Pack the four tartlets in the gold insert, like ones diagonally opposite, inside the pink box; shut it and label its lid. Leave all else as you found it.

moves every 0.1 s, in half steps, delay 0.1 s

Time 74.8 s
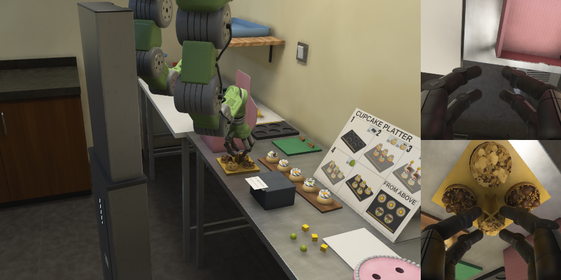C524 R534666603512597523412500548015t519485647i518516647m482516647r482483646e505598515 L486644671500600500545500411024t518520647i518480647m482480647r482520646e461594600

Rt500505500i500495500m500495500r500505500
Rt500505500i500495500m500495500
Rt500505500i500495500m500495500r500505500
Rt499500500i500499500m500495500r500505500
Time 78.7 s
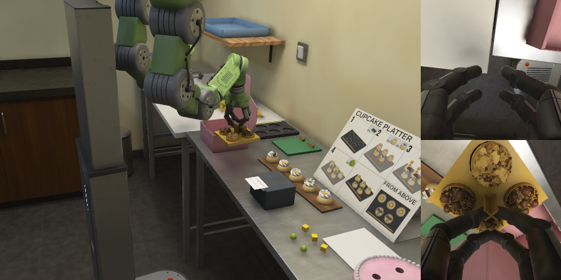C524 R528639619509596525406500535003t519491645i518510646m482504645r482495645e489591536 L471644692500600500542500409024t518520647i518480647m482480647r482520646e443594621

B481560489
B481562488
B481562488
R499498498 B481562488
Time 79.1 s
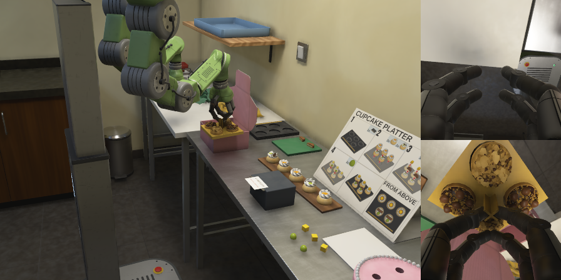C524 R511639638510596524408500538003t519491645i518510646m482504645r482495645e471591554 L457644713500600500538500408024t518520647i518480647m482480647r482520646e429594641

B482560489
B483557489
B484553490
B485548491
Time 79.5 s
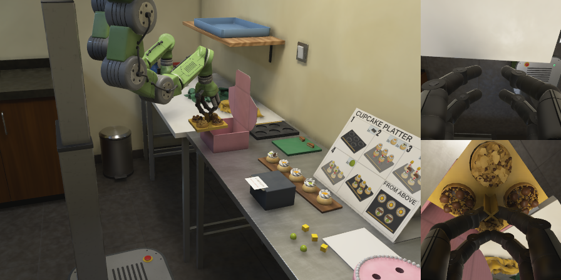C524 R500639652511597524409500541003t519491645i518510646m482504645r482495645e455591571 L447644729500600499536500407024t518520647i518480647m482480647r482520646e415594659

B487542492
B489535494
B491529495
B493522496
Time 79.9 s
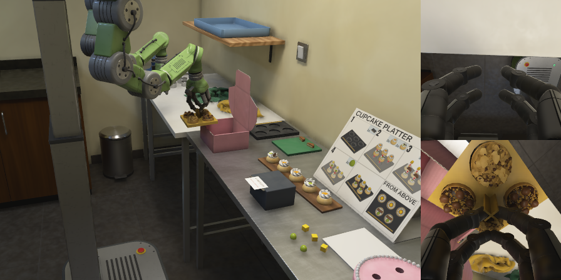C524 R491639663511597524410500543003t519491645i518510646m482504645r482495645e444591583 L440644740500600500534500406024t518520647i518480647m482480647r482520646e407594672

B496513497
hold
hold
hold
